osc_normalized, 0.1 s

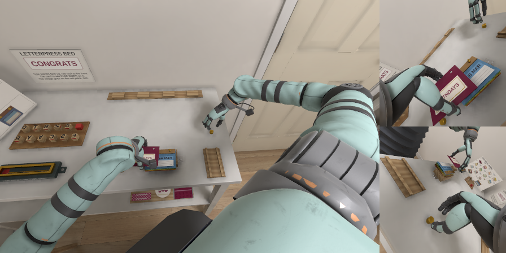R 351 -437 848, 0 0 -100, 36 93 0, 28, tips 13 19 105, 18 59 105, 4 60 105. L 392 -127 886, -4 -1 -100, -79 61 2, 71, tips 13 3 105, 18 -81 105, 3 -81 105. Base. Head -40 49. Camera 91 -53 1414, 45 -42 -79, -64 -77 5

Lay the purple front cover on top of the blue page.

[0.000, 0.000, 0.000, 0.000, 0.000, 0.000, 0.30, 0.000, 0.000, 0.000, 0.000, 0.000, 0.000, 0.000, 0.000, 0.000, -0.047, -0.098, -0.015, 0.000, -0.002, 0.017, -0.40, 0.000, 0.000, 0.000, 0.000, 0.000, 0.000, 0.000, 0.000, 0.000, 0.000, 0.000, 0.000, 0.000, 0.000]
